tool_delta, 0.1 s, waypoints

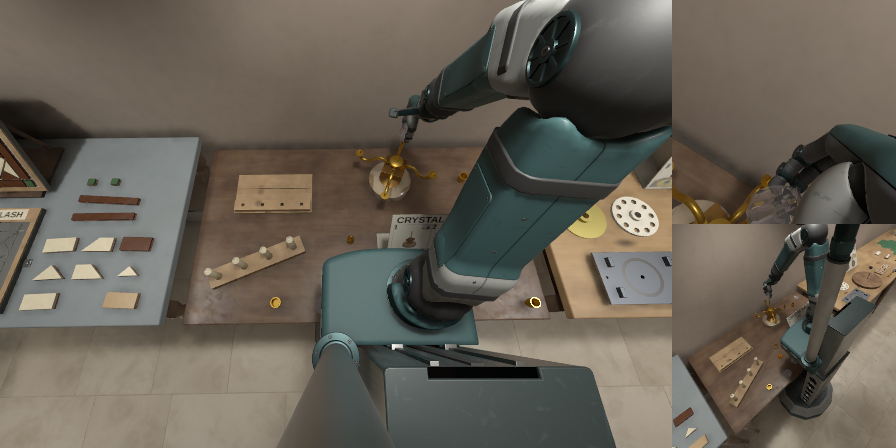R 200 586 507, -4 100 -6, 15 7 99, 33, tips 16 20 124, 24 68 126, 6 68 125. Base. Head 0 69. Camera 873, 0 93 36, 100 0 0

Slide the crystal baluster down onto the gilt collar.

R500500504501499501485t501517497i499493498m501494498 B500500500 E500495
